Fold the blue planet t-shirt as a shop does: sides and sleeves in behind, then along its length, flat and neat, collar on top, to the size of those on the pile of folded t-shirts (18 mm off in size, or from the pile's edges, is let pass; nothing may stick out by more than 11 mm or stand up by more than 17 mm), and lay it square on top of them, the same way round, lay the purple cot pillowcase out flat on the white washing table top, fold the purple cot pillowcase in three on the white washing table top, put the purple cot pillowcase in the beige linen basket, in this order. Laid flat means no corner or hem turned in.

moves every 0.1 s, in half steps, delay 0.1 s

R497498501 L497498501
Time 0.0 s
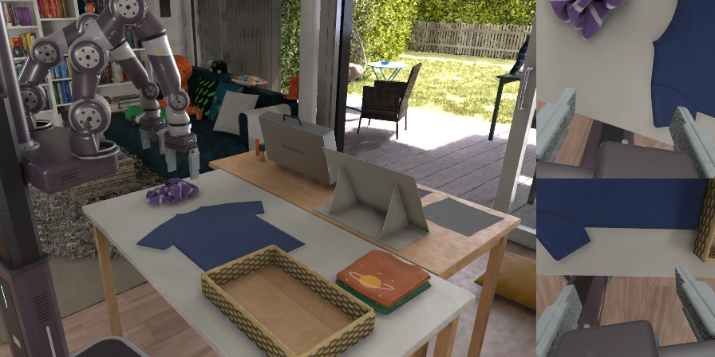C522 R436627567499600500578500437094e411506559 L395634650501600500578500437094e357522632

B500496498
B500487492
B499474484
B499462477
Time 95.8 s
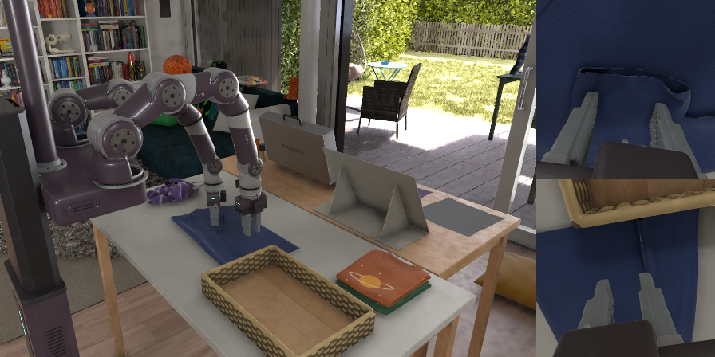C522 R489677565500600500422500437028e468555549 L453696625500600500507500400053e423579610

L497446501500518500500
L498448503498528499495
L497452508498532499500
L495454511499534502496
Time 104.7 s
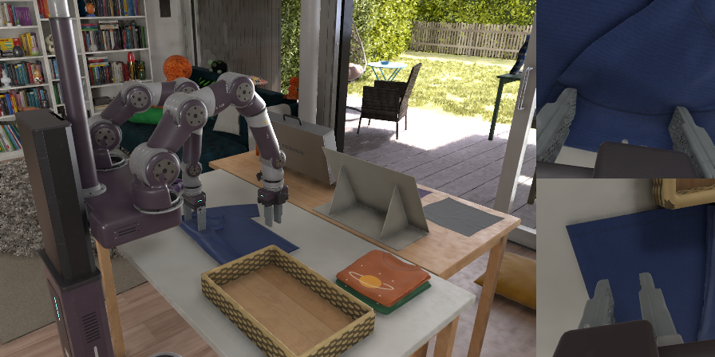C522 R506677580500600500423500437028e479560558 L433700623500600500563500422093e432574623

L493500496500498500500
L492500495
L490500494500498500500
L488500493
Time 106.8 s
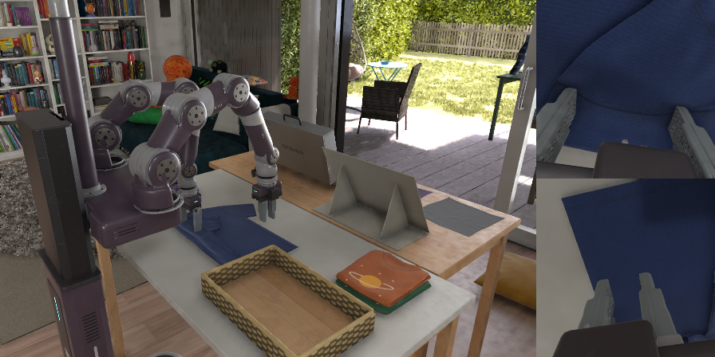C522 R500678591500600499422500437028e475562565 L430700621500600500566500425093e431574622

R463510562
R463512562
R463514562
R463516559
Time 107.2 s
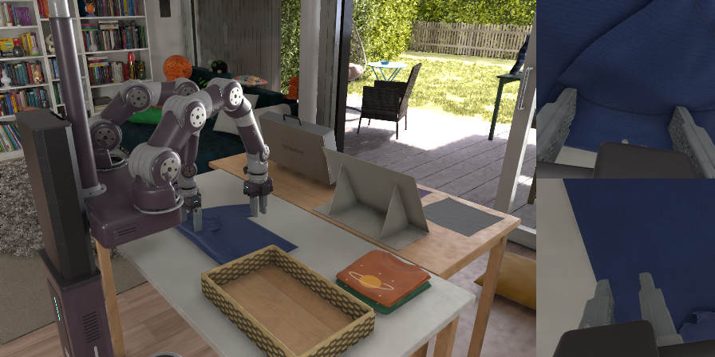C522 R493681605500600499422500437028e469566573 L430700621500600500566500425093e431574622

R463516559
R463518559
R462518561
R460520564
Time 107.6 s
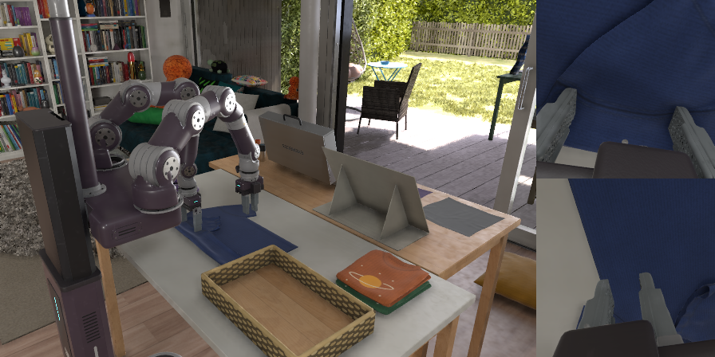C522 R485685619500600499423500437028e464573581 L430700621500600500566500425093e431574622

R459524566
R461530558
R468536548
R475540532
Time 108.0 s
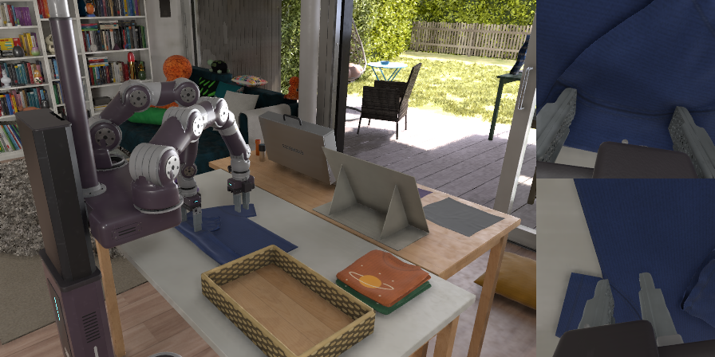C522 R476690633500600499422499437028e457584588 L429700621500600500566500425093e431574622

R485542517
R493538507
R499532502
R500518500
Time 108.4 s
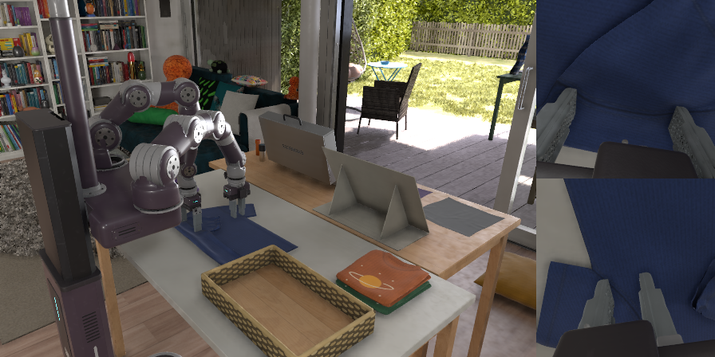C522 R472700638500600499423499437028e455595591 L429700621500600500566500425093e431574622

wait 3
R499504497
hold
hold
L497500498
L493500496
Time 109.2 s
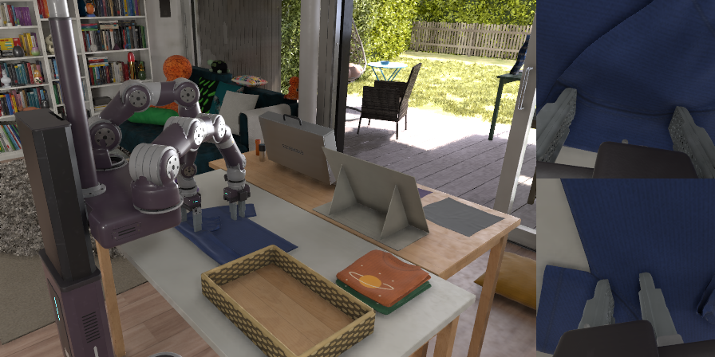C522 R472701638500600500423500437028e455596591 L429700621500600500566500425093e431574622

L492500495500498500500
L490500494
L488500493
L488500493499498502500
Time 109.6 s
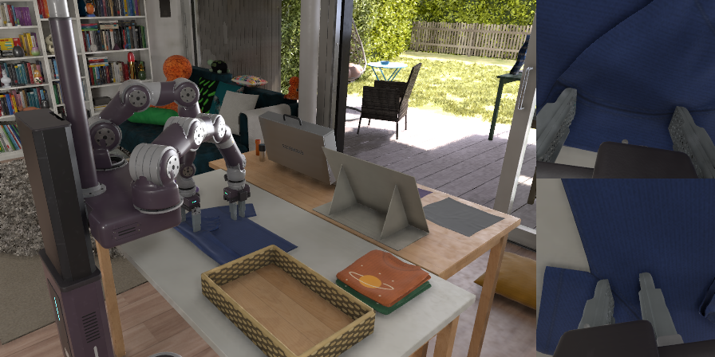C522 R472701638500600500423500437028e455596591 L428700620501600500566500425093e431574622

L488500493
L488500493
L488500493500498500500
L490500494
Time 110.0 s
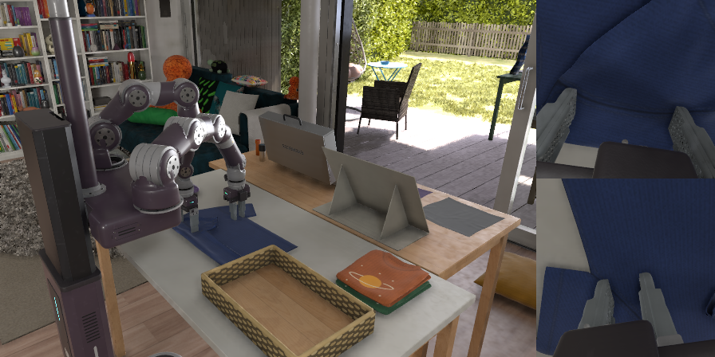C522 R472701638500600500423500437028e455596591 L426700619500600500567500426093e431574622

hold
L495500497
hold
hold
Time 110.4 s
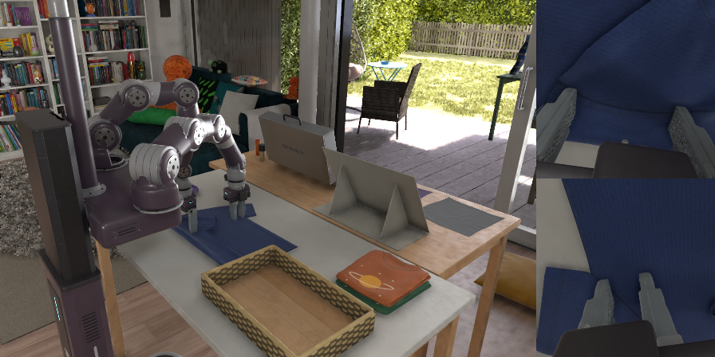C522 R472701638500600500423500437028e455596591 L425700619501600500568500426093e431574622

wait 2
L495500497
L493500496499498502500
L493498496
L493498493
L491500492
